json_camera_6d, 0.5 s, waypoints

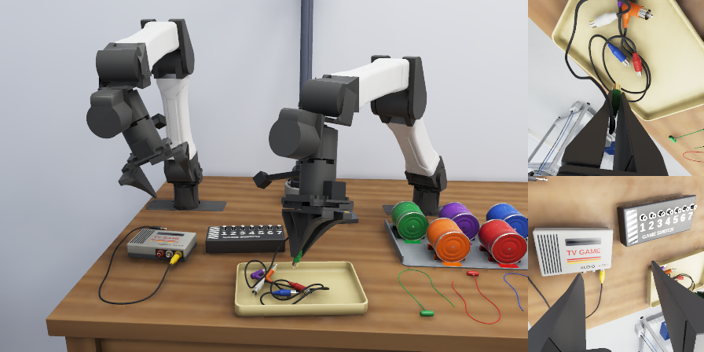R -180 17 895, 38 88 30, 92 -40 0, 75. L 54 121 747, -5 100 -5, 83 7 56, 10. Camera 426, 0 -95 -30
{"right": {"position": [-0.180, 0.017, 0.895], "rotation": [-0.116, -0.274, 0.955, 0.918, -0.396, -0.002], "gripper": 0.075}, "left": {"position": [0.054, 0.121, 0.747], "rotation": [-0.563, 0.010, 0.826, 0.825, 0.066, 0.561], "gripper": 0.010}}

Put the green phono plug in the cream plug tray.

{"right": {"position": [-0.180, 0.017, 0.895], "rotation": [-0.117, -0.274, 0.955, 0.918, -0.396, -0.001], "gripper": 0.075}, "left": {"position": [0.066, 0.172, 0.754], "rotation": [-0.569, 0.005, 0.822, 0.821, 0.043, 0.569], "gripper": 0.025}}
